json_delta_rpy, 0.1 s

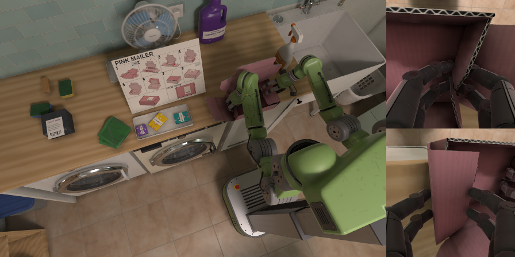R 516 -66 963, 14 43 -89, -6 91 42, 53, tips 18 -35 147, 18 34 147, -18 33 146, -18 -37 146. L 512 129 920, 4 4 -100, -1 100 4, 0, tips 18 15 145, 18 -2 143, -18 -4 144, -18 11 145. Base. Camera 64 549 2021, 34 -14 -93, -34 -94 2

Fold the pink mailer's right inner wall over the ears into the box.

{"right": {"grip": 0.30, "thumb": {"thumb_x": 0.0, "thumb_y": 1.8, "thumb_z": -0.4}, "index": {"index_x": 0.0, "index_y": -3.4, "index_z": -0.4}, "middle": {"middle_x": 0.0, "middle_y": -2.9, "middle_z": -0.3}, "ring": {"ring_x": 0.0, "ring_y": 2.8, "ring_z": -0.5}}}
